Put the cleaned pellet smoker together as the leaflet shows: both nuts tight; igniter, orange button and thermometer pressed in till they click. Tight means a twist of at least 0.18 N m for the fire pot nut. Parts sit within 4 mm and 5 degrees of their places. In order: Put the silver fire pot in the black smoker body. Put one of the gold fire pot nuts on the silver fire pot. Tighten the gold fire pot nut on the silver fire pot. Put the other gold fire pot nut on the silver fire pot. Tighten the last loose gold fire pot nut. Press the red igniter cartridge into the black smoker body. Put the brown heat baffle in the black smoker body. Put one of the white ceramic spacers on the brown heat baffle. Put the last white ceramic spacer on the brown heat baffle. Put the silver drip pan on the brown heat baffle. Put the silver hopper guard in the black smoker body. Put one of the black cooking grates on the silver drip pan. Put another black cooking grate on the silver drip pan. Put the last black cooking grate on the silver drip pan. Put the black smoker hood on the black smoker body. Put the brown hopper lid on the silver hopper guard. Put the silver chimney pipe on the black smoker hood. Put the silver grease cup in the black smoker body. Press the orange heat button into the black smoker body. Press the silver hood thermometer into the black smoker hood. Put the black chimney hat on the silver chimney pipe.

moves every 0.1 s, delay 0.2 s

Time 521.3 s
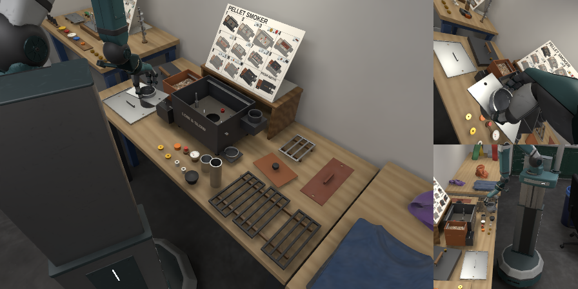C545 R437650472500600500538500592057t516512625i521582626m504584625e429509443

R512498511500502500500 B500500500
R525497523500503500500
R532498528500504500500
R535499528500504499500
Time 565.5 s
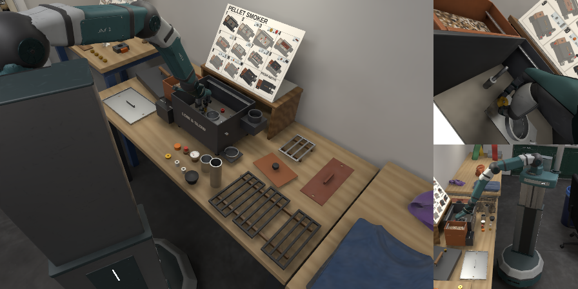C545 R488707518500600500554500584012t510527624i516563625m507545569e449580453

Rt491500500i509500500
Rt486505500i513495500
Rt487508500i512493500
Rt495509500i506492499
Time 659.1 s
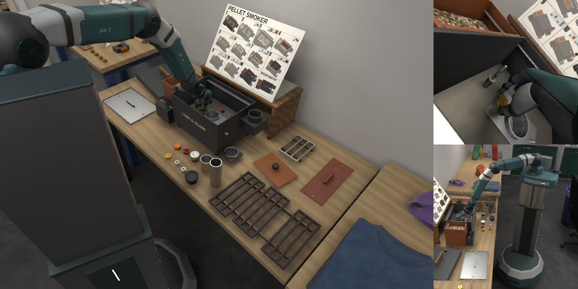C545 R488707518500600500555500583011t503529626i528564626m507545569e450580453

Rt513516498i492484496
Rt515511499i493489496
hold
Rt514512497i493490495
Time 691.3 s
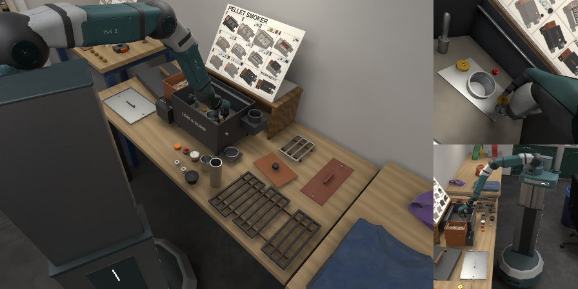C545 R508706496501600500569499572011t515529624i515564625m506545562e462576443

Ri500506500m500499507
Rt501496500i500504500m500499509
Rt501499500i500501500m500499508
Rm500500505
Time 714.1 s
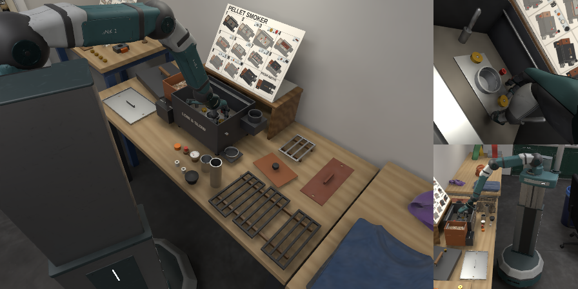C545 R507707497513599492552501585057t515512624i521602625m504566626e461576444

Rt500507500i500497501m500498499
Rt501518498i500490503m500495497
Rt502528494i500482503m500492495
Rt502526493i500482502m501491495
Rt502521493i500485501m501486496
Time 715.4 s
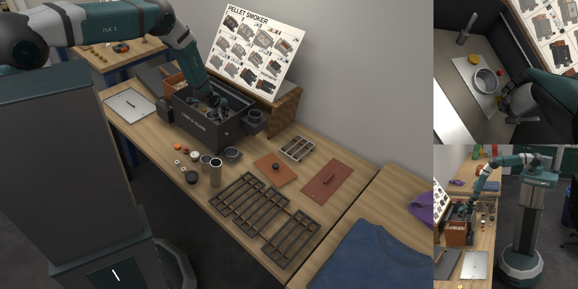C545 R508705496513599492552500585012t515537622i520572625m501556627e461574445

R498503500t501500500i500509501
Rt500499500i500507500m502491496
Rt499498501i500505500m502492497
Rt499497501
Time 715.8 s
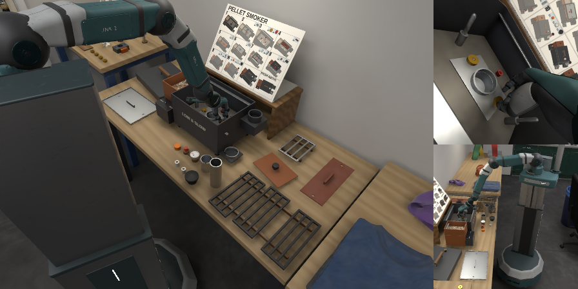C545 R508704497514599493552499585017t516535623i521580626m503553628e461574444

Ri500503500
Rt499490501i501487500m500509498
Rt500490501i501488500m500523496
R495501500t500489501i500491500m501524496
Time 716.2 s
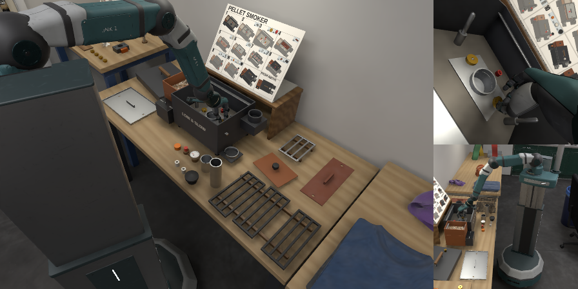C545 R509704497514599493552499585021t515532624i521584625m504552628e461574444

R498495501t500494500m501521496
R499491501m500505500
R500493500m500498502
hold
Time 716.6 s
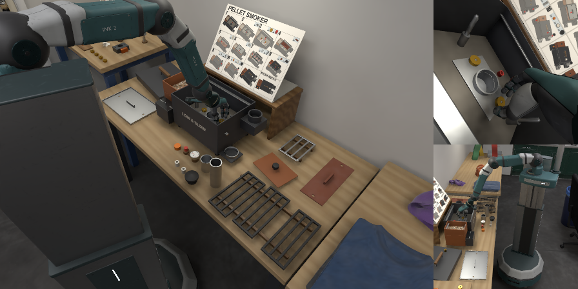C545 R507704497513599492552500585038t515522625i521573626m504576623e461573445

Rm500497501
hold
hold
hold
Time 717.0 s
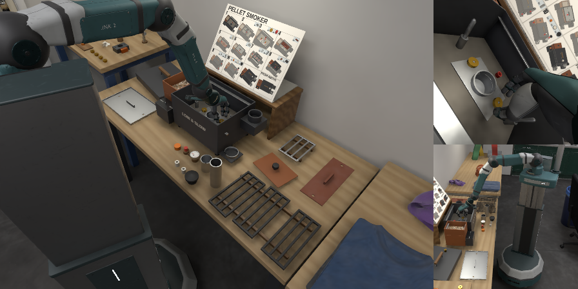C545 R507702497513599492552500585038t515521624i521573626m504574625e461571445

hold
R500505500
R500509500
R500510500
R500509501
R500506500
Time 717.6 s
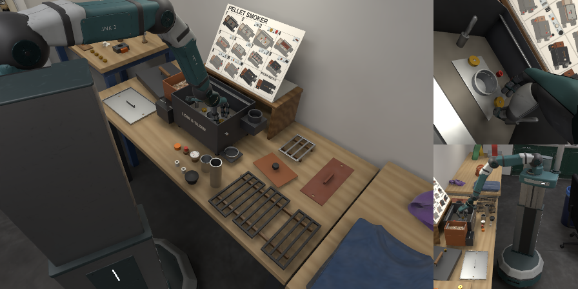C545 R507705497513599492552500585038t515521624i521573626m504574625e461574445

hold
hold
hold
Rt500505500i500494500m500495500
hold
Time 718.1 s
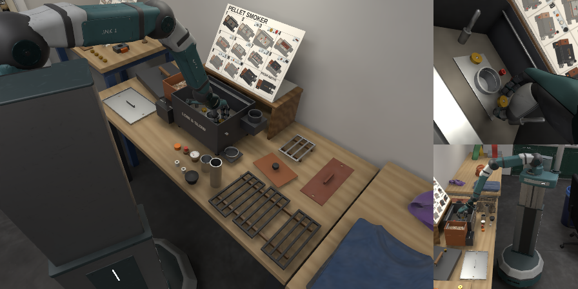C545 R507707497513599492552500585038t515521624i521573626m504574625e461576444

Ri500494500m500495500
Rt500504500i500494500m500495500
Rt500504500i500494500m500495500
Rt500504500i500494500m500495500
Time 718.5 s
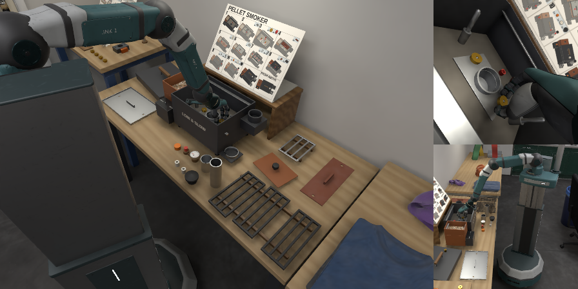C545 R507707497513599492552500585027t515526624i521566626m504568625e461576444

Rt500504500i500498500m500495500
Rt500499500m500498500
Rt501511497i500491497m500497498
Rt502522493i499484494m500494497
Rt502522493m500493497
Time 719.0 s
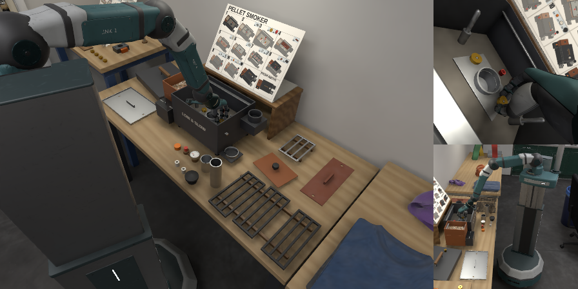C545 R507707497513599492552500585021t515528625i521563626m504564626e461576445

Rt502521493i499485495m500492497
Rt503521493
Rt503524491i499484494m501491497
Rt503526490i499483493m501491496
Rt504528489i498482493m501490496
Rt504529488i498481492m501489495
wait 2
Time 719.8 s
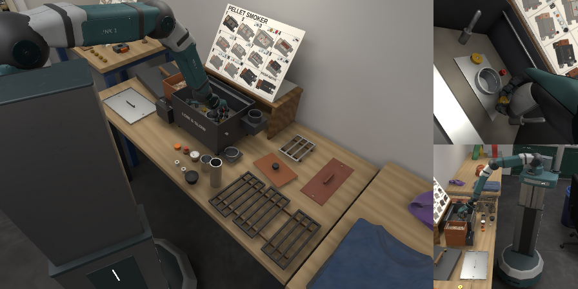C545 R507707497513599492552500585016t515531624i522559625m504564625e461576445

Rt505529488
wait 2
R502499499501503502500
R502499499502506504500
R503499499502507504500
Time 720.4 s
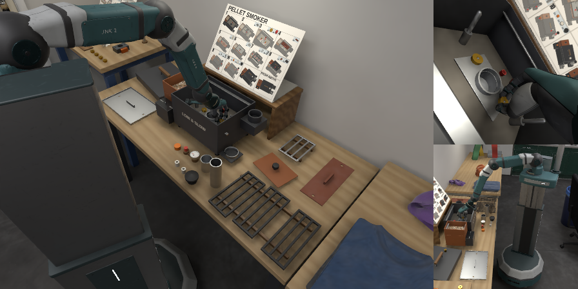C545 R507707497513599492552500585016t514531624i520559625m504564625e461576445

R503499498503507504500
R503499498503507503500
R503499498503507503500
R503499498503507504500t508530488i500483493
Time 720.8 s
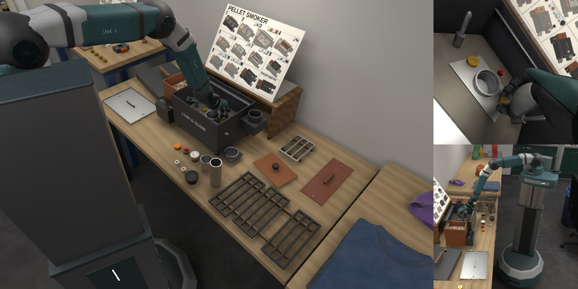C545 R507707497506600495561500580016t513530624i520559625m504564625e461576444

R503499498503507504500
R503500497503507503500t500524490m500487495
R503500496503507503500t496520491i499485493m500488496
R502500494503507504500t495511495m500489496
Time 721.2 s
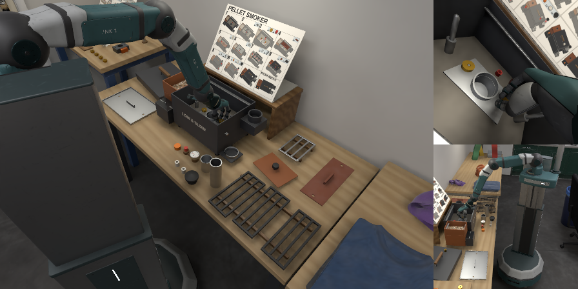C545 R507707498501600499567500574004t523541621i521554624m504564625e461576444

R502500494503507504500i498485494
R501500495503507503500m501488496
R501500495503507503500t494512494i498483493
R501501493503506503500t495513494i501482492m501488496
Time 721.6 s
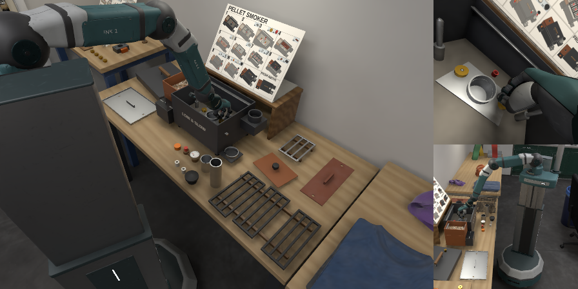C545 R508706498496600505575500566000t525549619i520554624m504561625e462576444

R501501492502506503500i501481492
Rm500487495
Rt495513494i499480491
Rt494514493m500488495
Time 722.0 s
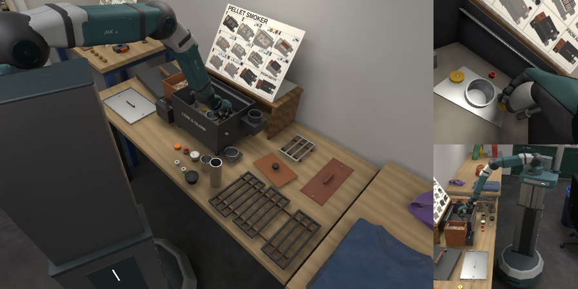C545 R508706498493599510580500560000t525550619i522555625m505560625e462576443

hold
Ri495479490
hold
hold
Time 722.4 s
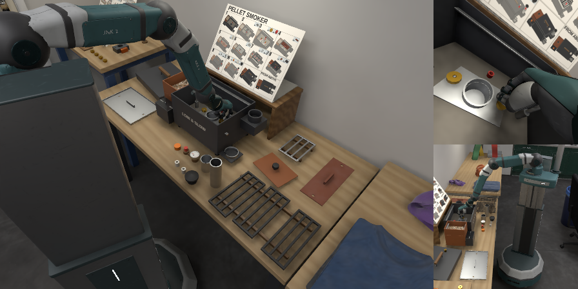C545 R509706498493599510580500559000t526549619i524555626m504558625e462576443

R497495495t496510495i497482492m500491496
R497489495t493497501i499494496m500499498
R497490496498497499500t491480505i501509500m500508500
R497494499497495498500t492475505i503515500m500512500
